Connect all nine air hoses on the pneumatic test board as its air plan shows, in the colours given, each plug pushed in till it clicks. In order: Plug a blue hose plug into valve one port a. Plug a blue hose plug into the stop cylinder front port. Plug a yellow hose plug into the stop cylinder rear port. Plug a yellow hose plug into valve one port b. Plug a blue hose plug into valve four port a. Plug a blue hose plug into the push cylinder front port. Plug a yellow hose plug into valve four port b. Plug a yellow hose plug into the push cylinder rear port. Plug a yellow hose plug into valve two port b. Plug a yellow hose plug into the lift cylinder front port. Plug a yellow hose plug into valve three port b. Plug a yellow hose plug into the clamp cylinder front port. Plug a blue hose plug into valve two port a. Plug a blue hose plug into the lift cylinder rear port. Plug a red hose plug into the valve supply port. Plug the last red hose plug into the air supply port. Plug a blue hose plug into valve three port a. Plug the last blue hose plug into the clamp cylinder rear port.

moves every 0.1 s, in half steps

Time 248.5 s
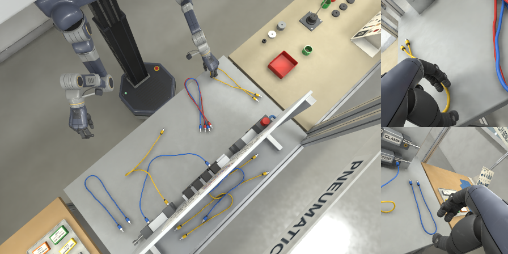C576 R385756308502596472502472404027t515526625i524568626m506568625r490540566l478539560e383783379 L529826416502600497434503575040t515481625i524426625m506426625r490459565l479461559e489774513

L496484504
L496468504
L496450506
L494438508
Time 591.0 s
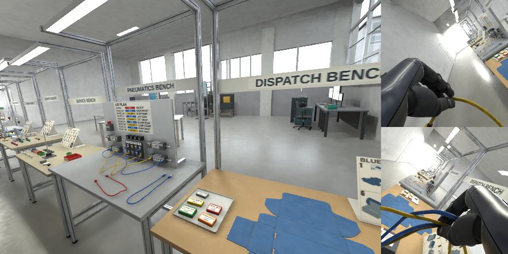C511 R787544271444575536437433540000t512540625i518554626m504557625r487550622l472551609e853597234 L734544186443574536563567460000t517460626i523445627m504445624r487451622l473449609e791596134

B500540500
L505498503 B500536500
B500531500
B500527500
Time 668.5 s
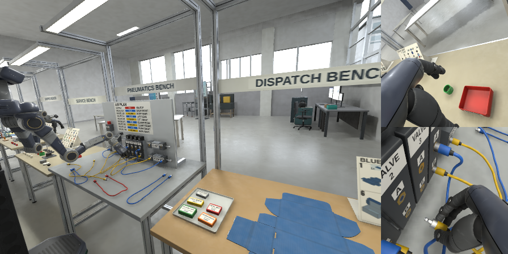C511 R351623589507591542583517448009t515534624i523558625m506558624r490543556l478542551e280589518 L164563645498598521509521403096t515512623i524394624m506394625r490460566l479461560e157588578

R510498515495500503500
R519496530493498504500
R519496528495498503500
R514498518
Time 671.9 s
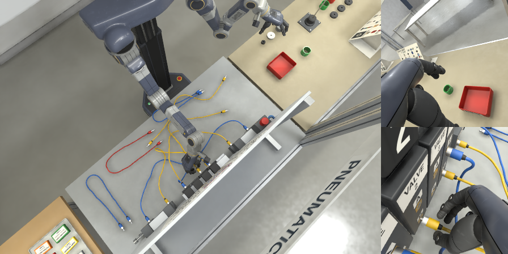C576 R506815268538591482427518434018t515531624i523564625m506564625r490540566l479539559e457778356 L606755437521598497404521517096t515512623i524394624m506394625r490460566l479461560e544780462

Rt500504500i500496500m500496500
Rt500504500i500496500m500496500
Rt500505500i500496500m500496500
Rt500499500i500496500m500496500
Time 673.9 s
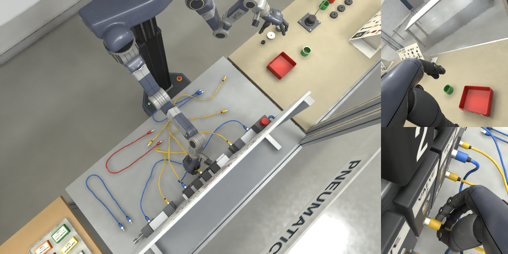C576 R508815266537591483426518435002t511536624i524557625m506551624r490541558l479540552e460775353 L606755438521598496404521517096t515512623i524394624m506394625r490460566l479461560e544780462

hold
Ri497485494m497487493r499501499
Rt507532485l500501500
R508494496
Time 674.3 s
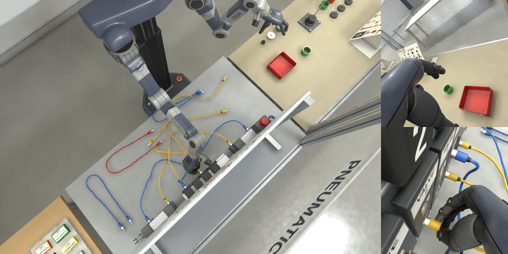C576 R508815266537591483426518435002t511536624i524555625m508551624r490542557l478541551e460775353 L606755437521598497404521517096t515512623i524394624m506394625r490460566l479461560e544780462

R502494504m497487493r500501499
R498494506
R496494510
R494494510
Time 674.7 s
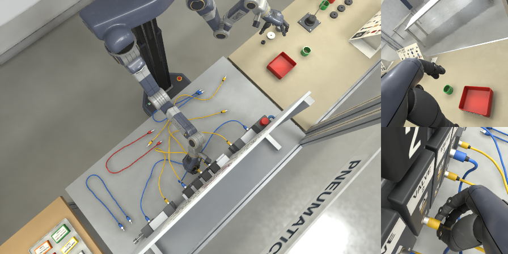C576 R508815267538591482427518435001t512538623i525557626m505549623r490543556l478542551e458777355 L606756437521598497404521517096t515512623i524394624m506394625r490460566l479461560e544780462

hold
hold
hold
Rt506529487i495482493
Rt505523491i496487495m500494496r500500501l500500501
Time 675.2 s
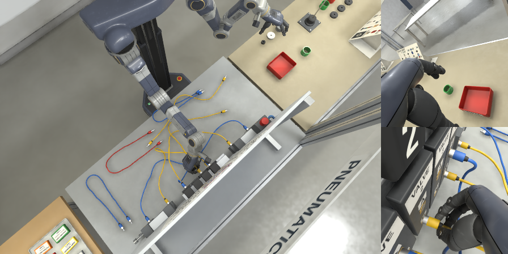C576 R507815267538590481427518434000t513538623i524558626m505549623r490543556l478542551e458777355 L606756437521598497404521517096t515512623i524394624m506394625r490460566l479461560e544780462

Rt503505498i499498498m501506500r500499504
Rt502490501i501508500m501517502r500498508l501498504
Rt502486501i500509499m501518501r500499505l501498507
Rt501485501i500509500m500515502
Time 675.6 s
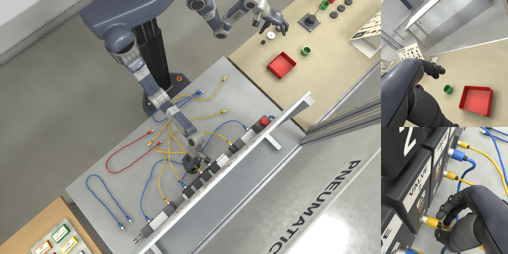C576 R507815268538591482427518434017t515532624i524565626m506563625r490541563l479540555e458777356 L606755437521598497404521517096t515512623i524394624m506394625r490460566l479461560e544780462

Rt500493501i500504500m500506501r500500502l500499504
Rt500499500m500501500
Ri500499500m500499500r500500502
R490482506r500500502
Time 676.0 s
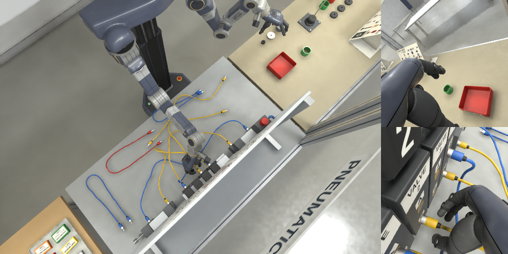C576 R507815268538591482427518434029t515525625i524569626m506569625r490541564l479539559e458777355 L606756437521598497404521517096t515512623i524394624m506394625r490460566l479461560e544780462

R478460516e486508502
R476438528500494502500r500499501
R484426542500486504500
R502428556500478506500
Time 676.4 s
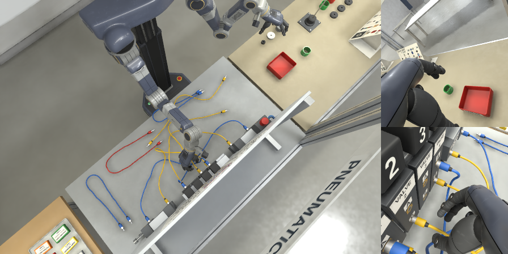C576 R503803273538591483430516431027t515526624i524568625m506568626r490540566l479539559e455779357 L606755437521598497404521517096t515512623i524394624m506394625r490460566l479461560e544780462

R522438566502470508500
R538456576502466510500
R542472584500466512500
R542484588498468510500
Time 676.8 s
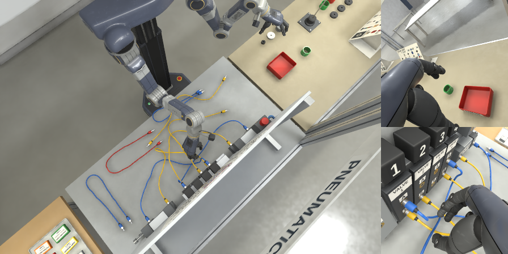C576 R510793290534594492447512416027t515526624i524568625m506568626r490540566l479539559e455781361 L606756437521598497404521517096t515512623i524394624m506394625r490460566l479461560e544780462

R543492590498468508500
R543496590498468510500
R542498588498468510500
R542500588498468508500
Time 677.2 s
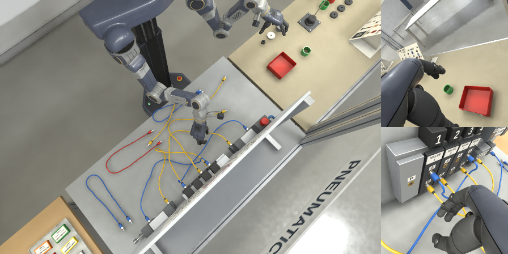C576 R520791309528596497468507406027t515526624i524568625m506568626r490540566l479539559e455783366 L606755437521598497404521517096t515512623i524394624m506394625r490460566l479461560e544780462

R543500590498468508500
R545500590498468508500
R542504588496468508500
R540514586494468508500
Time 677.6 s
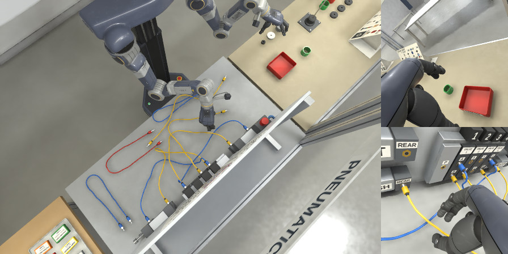C576 R529792327523597501488504401027t515526624i524568625m506568626r490540566l479539559e456784370 L606756437521598497404521517096t515512623i524394624m506394625r490460566l479461560e544780462

R540526584494468508500
R536546576496470506500
R530562566496472504500
R524568554496476504500
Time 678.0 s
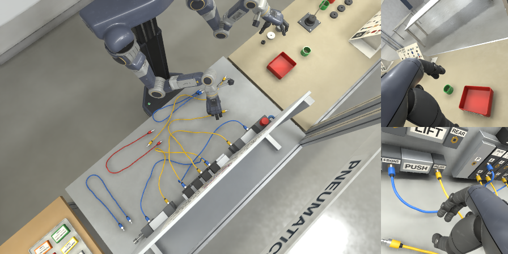C576 R538802346516599501514499401027t515526624i524568625m506568626r490540566l479539559e454785374 L606756437521598497404521517096t515512623i524394624m506394625r490460566l479461560e544780462

R518566542496480504500
R508544526498488502500
R500516510
hold
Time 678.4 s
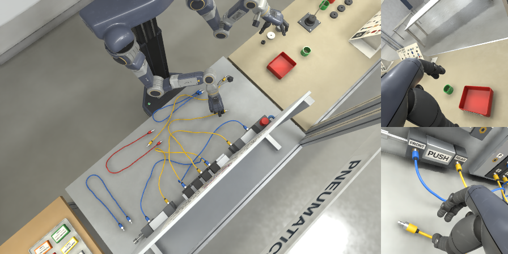C576 R541812352514599501523497403027t515526624i524568625m506568626r490540566l479539559e452786376 L606756437521598497404521517096t515512623i524394624m506394625r490460566l479461560e544780462

R498498500
R500500500
R512516502500496498500
R528538508500492500500
R536552510500490500500
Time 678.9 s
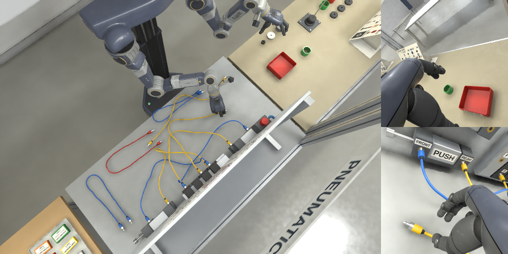C576 R543815352514599501525497403027t515526624i524568625m506568626r490540566l479539559e453786376 L606755437521598497404521517096t515512623i524394624m506394625r490460566l479461560e544780462

R534554510500492498500
R520550506500494498500
R508540504
R502530502
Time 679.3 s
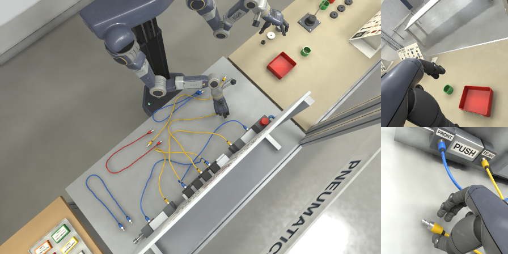C576 R550826354514599502531497405027t515526624i524568625m506568626r490540566l479539559e455785376 L606756437521598497404521517096t515512623i524394624m506394625r490460566l479461560e544780462

R498522500
R496512498
hold
hold
Rt500502500i500497500m500498500
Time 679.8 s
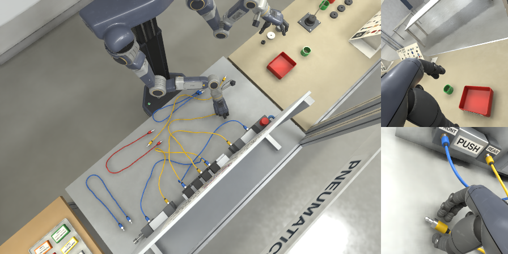C576 R550830354515599502531497405027t515526624i524568625m506568625r490540566l479539559e455785376 L606756437521598497404521517096t515512623i524394624m506394625r490460566l479461560e544780462

Rt500505500i500495500m500495500
Ri500495500
Rt500505500i500495500m500495500
R498502502t500504500i500495500m500495500
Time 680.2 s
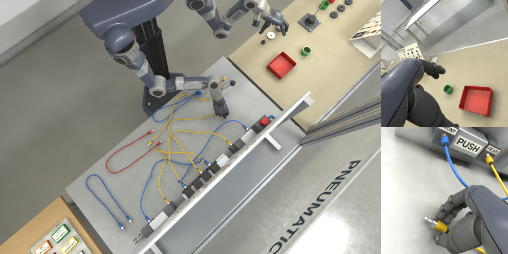C576 R550830354515599502531497405016t515531624i524562626m506562625r490540566l479539559e455785376 L606756437521598497404521517096t515512623i524394624m506394625r490460566l479461560e544780462

Rt500504500i500494500
Rt500504500i500494500m500496500
Rt500501499i500499499m500501500
Rt501509497i499496498m500497498r500500499
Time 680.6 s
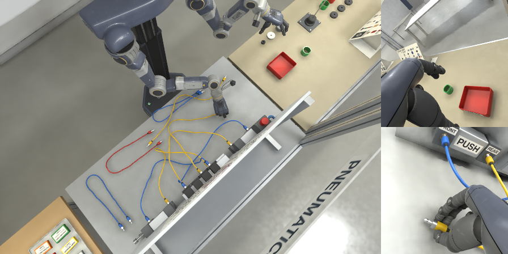C576 R550830354515599502531497405012t515532625i524559626m507560625r490540566l479539559e455785376 L606756437521598497404521517096t515512623i524394624m506394625r490460566l479461560e544780462

R496494500t502519493i498491496m499492496r500500497l501501498
R492478498t503526490i497487495m499488495
R488458496r500500497l501500497
R482438496t503523491r500500497l500500498
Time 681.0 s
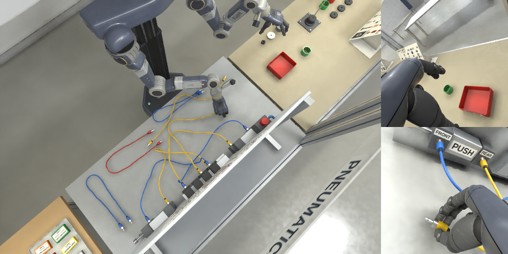C576 R548824354515599502531497405009t515534624i523559625m506559624r490540563l479539557e454785376 L606756437521598497404521517096t515512623i524394624m506394625r490460566l479461560e544780462

R484440496l500500498
R490466498r500500497l500500498
hold
Rr500501497l500501498
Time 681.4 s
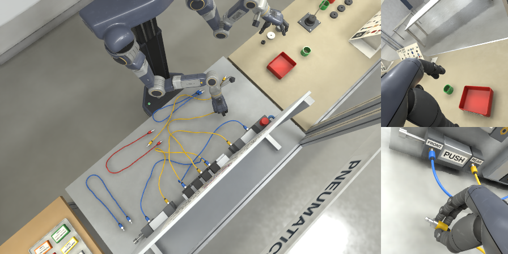C576 R547818353515599502531497405009t515535624i523559625m506559624r490540560l479539554e454786376 L606756437521598497404521517096t515512623i524394624m506394625r490460566l479461560e544780462

hold
R500492498502506500500r500501498l500501498
R506480494508518498500e528486488
R510470490514528498500r500501498l500501498
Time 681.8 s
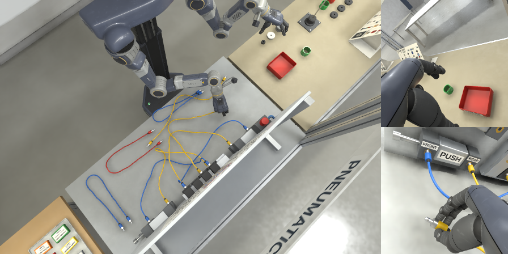C576 R548815352516599504522501402009t515535624i523559625m506559624r490541557l478541552e456784375 L606755437521598497404521517096t515512623i524394624m506394625r490460566l479461560e544780462

R510466488516530496500
R512466490516530494500
R512466488516532494500t502523491r499502499
R510464488516532494500
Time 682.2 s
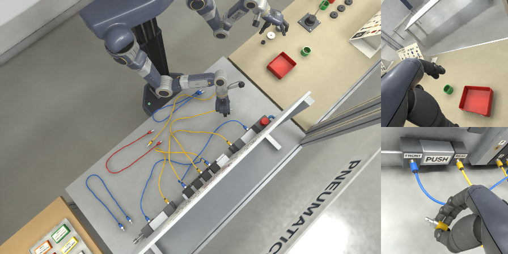C576 R552808350522597512498513401009t515535624i523559625m506559625r490542556l478542551e464780373 L606756437521598497404521517096t515512623i524394624m506394625r490460566l479461560e544780462

R510462488514530494500
R512462488514530492500
R514462486512530490500
R514462486512532490500
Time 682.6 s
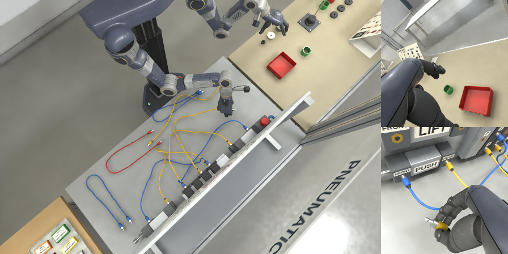C576 R555800347531594515477523405009t514535624i523558625m506559625r490543556l478542551e472775373 L606756437521598497404521517096t515512623i524394624m506394625r490460566l479461560e544780462

R514462488512532490500
R512462488512530490500
R510464490510530490500
R510468490510532488500
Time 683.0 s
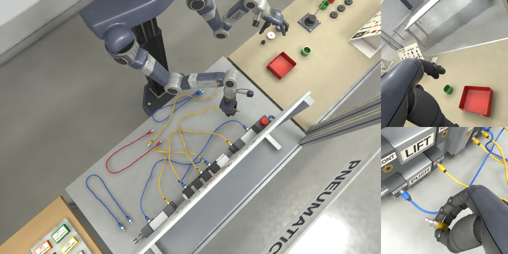C576 R559792345542590515458534416009t514535624i523558625m506559625r490543556l478542551e478770373 L606756437521598497404521517096t515512623i524394624m506394625r490460566l479461560e544780462

R510468490510532488500
R510470490508532488500
R510474488508532486500
R516482482508530486500
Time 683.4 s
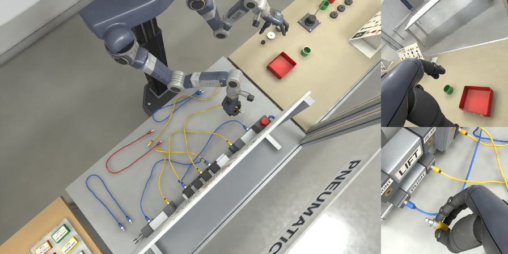C576 R562786342554584509443544431009t514535624i523558625m506559625r490543556l478542551e482766374 L606756437521598497404521517096t515512623i524394624m506394625r490460566l479461560e544780462

R530492468506528488500
R536504460504524490500
R534510460502516492500
R524510470502508494500
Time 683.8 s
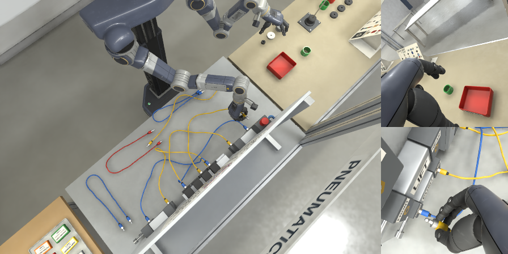C576 R571787333560580502436549441009t514535624i523558625m506559625r490543556l478542551e487760372 L606756437521598497404521517096t515512623i524394624m506394625r490460566l479461560e544780462

R508504486
hold
hold
hold
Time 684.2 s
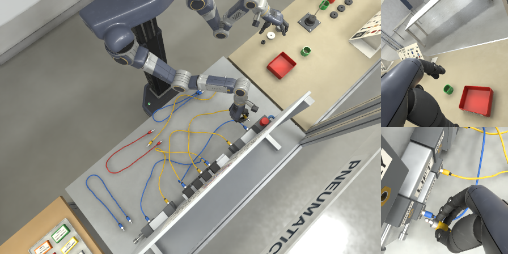C576 R571787332561580502436550442009t514535624i523558625m506559625r490543556l478542551e488758371 L606755437521598497404521517096t515512623i524394624m506394625r490460566l479461560e544780462

Rt505523491m499488494
hold
hold
R506500488
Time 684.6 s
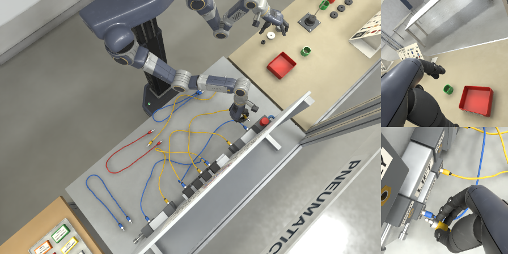C576 R571788332561580502436550442009t515534624i523558625m506559625r490543556l478542551e488759371 L606756437521598497404521517096t515512623i524394624m506394625r490460566l479461560e544780462

R514500476
R516498476500502500500
R512498484
R508498488
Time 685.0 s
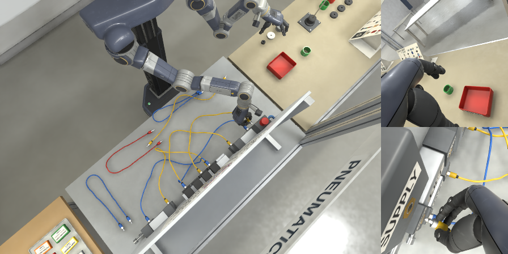C576 R575788328560580502436550442009t515534624i523558625m506559625r490543556l478542551e491753369 L606756437521598497404521517096t515512623i524394624m506394625r490460566l479461560e544780462

R504496490
R500496494
hold
hold
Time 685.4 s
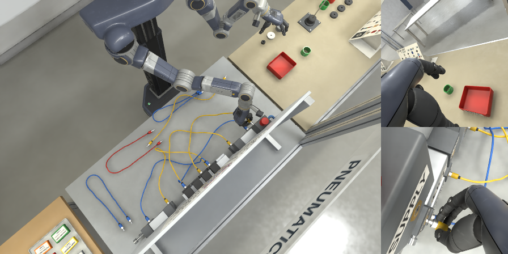C576 R576788327560580502435550442009t514534624i523558625m506559624r490543556l478542551e491752368 L606756437521598497404521517096t515512623i524394624m506394625r490460566l479461560e544780462

hold
hold
hold
R496494498t504522492i499489496m500489495
R496492498t504519493i499490497m500490496
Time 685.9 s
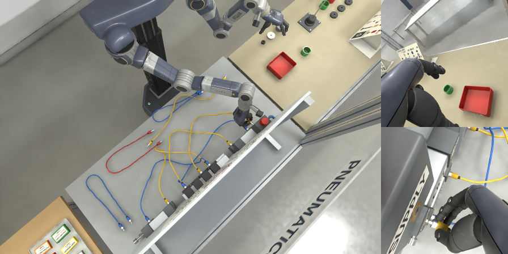C576 R576788327560580502435550442009t514534624i524558625m506559624r490543556l478542551e491752368 L606756437521598497404521517096t515512623i524394624m506394625r490460566l479461560e544780462

R496490496t504518494i499491497m500491496
R496486494t503517494i498492497m499492496
R496484494t503516495
R500486494
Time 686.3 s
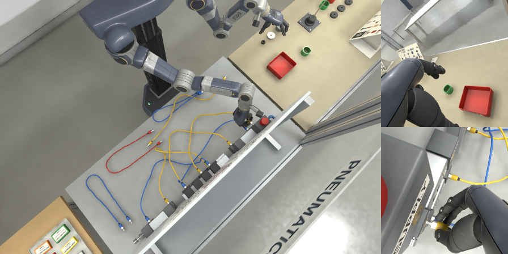C576 R576786326560580502435550442009t514534624i523558625m506559624r490543556l478542551e491751368 L606755437521598497404521517096t515512623i524394624m506394625r490460566l479461560e544780462

R504490490t504515495i499493497m500493497
R508494488
R508496490
R504496494i499496499
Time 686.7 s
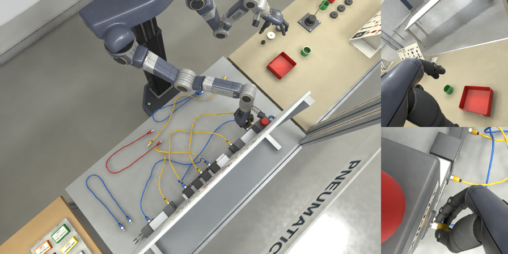C576 R577786325560580502435550442008t514534624i523557624m506559624r490543556l478542551e493748367 L606755437521598497404521517096t515512623i524394624m506394625r490460566l479461560e544780462

hold
hold
Rt505514496
R500498498t503507498i500497499m500496498
R496500502t501500500i501500500m500499500
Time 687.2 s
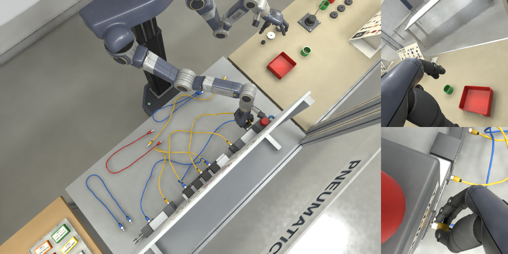C576 R577786325560580502435550442008t513535624i523557625m506559624r490543556l478542551e492749367 L606755437521598497404521517096t515512623i524394624m506394625r490460566l479461560e544780462

R492502506t500499500i500502500m500501500
R490504512t500498500i500503500m500503500
R486504518t500497500i500504500m500504500
R484504522t500495500i500507500m500506500r500499502l500499501
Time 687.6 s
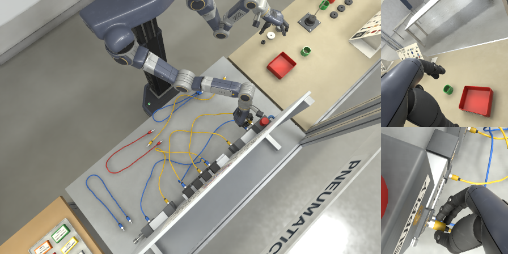C576 R575787327560580502436550442015t514532624i523560625m506562625r490543556l478542551e491752368 L606756437521598497404521517096t515512623i524394624m506394625r490460566l479461560e544780462

R488504516t501495500i500507500m500504500r501496503l501497503
Rm500502500r500499505l501498505
R496500500i500502500r500499504
Rr499502505l500500502
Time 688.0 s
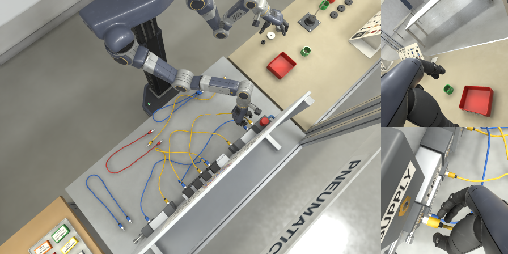C576 R574787329560580502436550442025t514527624i523567625m506566625r490541560l479539555e490754369 L606756437521598497404521517096t515512623i524394624m506394625r490460566l479461560e544780462

Rr500499505l500500502
hold
Rr500499503
R494498502l501500502
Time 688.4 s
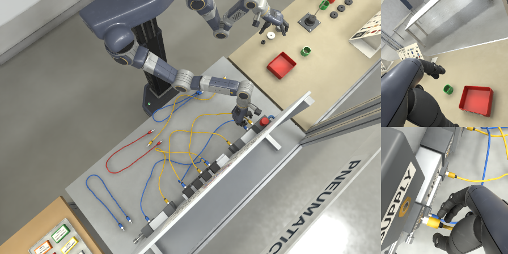C576 R574787329560580502436550442025t514527624i523567625m506566625r490540565l478539557e490754369 L606756437521598497404521517096t515512623i524394624m506394625r490460566l479461560e544780462

hold
R496498500
Rl500500501
hold
Rt501504500i500497500m500497500
Rm500496500
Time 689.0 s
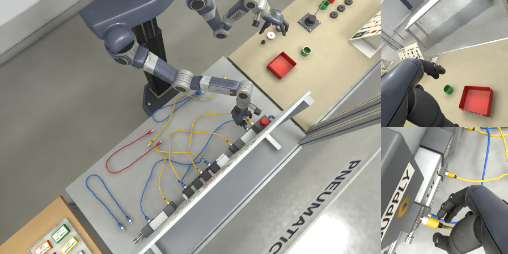C576 R574787329560580502436550442022t515528624i523566625m506565625r490540566l478539559e490754369 L606756437521598497404521517096t515512623i524394624m506394625r490460566l479461560e544780462

R498498500t500504500i500497500
Rt500504500i500497500m500496500
Ri500497500m500496500
Rt500504500i500497500m500496500
